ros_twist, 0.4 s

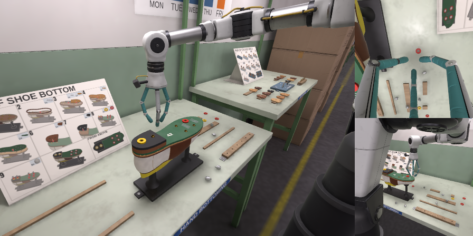R 605 -57 131, -1 -1 -100, 65 -76 0, 32, tips 0 -23 200, 20 11 199, -19 11 199. Base. Camera 242 495 482, 39 -80 -45, -89 -46 5

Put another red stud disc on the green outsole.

twist: {linear: {x: 0.031, y: -0.003, z: -0.178}, angular: {x: 0.00, y: 0.00, z: 0.00}}
gripper: {position: 0.033}
thumb: {thumb_x: 0.000, thumb_y: 0.000, thumb_z: 0.000}
index: {index_x: 0.000, index_y: 0.000, index_z: 0.000}
middle: {middle_x: 0.000, middle_y: 0.000, middle_z: 0.000}
cmd_vel: {linear: {x: 0.000, y: 0.000}, angular: {z: 0.000}}
